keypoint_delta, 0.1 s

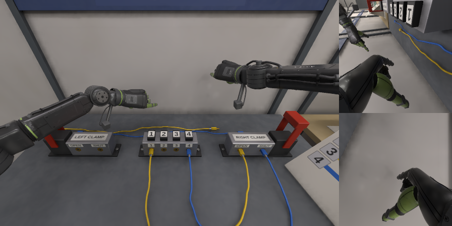R 244 276 619, 36 48 80, -88 -12 46, 71, tips 15 -12 123, 15 104 124, 6 44 74, -10 40 66, -21 39 59. L -122 379 563, 7 58 81, -100 0 9, 72, tips 15 12 123, 15 -106 124, 7 -43 74, -10 -40 66, -21 -39 59. Base. Head 0 37. Camera 532, 0 61 79, 100 0 0

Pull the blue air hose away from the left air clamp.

R498476509525512455543503495t500500500i500502499m500500500r500500500l500500500 L500500500504499499495499500t500500500i500500500m500500500r500500500l500500500
